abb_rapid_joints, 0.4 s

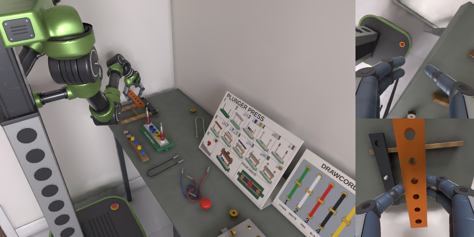R joints -61 28 82 -34 -87 -124, 416 257 879, 1 1 -100, -100 0 -1, 30, tips 0 -23 144, 12 24 146, -12 24 146. L joints -1 -51 141 -20 -54 -148, 218 250 810, 0 0 -100, 91 41 0, 33, tips 0 26 146, 12 -25 146, -12 -25 146. Torso joints 594. Base. Camera -43 -1072 1679, 39 72 -57, 87 -50 -4
T_ROB_R: MoveAbsJ [-61.0,27.8,82.0,-34.3,-87.5,-124.4], vmax, fine, tool0;
T_ROB_R: g_MoveTo 29.9;
T_ROB_R: Set_thumb [0.0,-23.0,144.0];
T_ROB_R: Set_index [11.5,24.1,145.8];
T_ROB_R: Set_middle [-11.5,24.0,146.1];
T_ROB_L: MoveAbsJ [-1.3,-51.4,141.3,-19.9,-54.3,-148.4], vmax, fine, tool0;
T_ROB_L: g_MoveTo 33.1;
T_ROB_L: Set_thumb [0.0,25.7,145.6];
T_ROB_L: Set_index [11.5,-24.6,146.2];
T_ROB_L: Set_middle [-11.5,-24.5,146.2];
Set_torso [594.0];
Set_base [0.0,0.0,0.0];

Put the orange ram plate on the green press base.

T_ROB_R: MoveAbsJ [-58.0,24.4,101.0,-33.5,-99.2,-135.5], vmax, fine, tool0;
T_ROB_R: g_MoveTo 15.2;
T_ROB_R: Set_thumb [0.0,-1.3,135.2];
T_ROB_R: Set_index [11.5,5.3,139.8];
T_ROB_R: Set_middle [-11.5,4.2,139.2];
T_ROB_L: MoveAbsJ [-1.5,-51.4,141.3,-20.1,-54.4,-148.1], vmax, fine, tool0;
T_ROB_L: g_MoveTo 32.9;
T_ROB_L: Set_index [11.5,-24.7,146.1];
T_ROB_L: Set_middle [-11.5,-24.6,146.2];
Set_base [0.1,0.0,0.0];
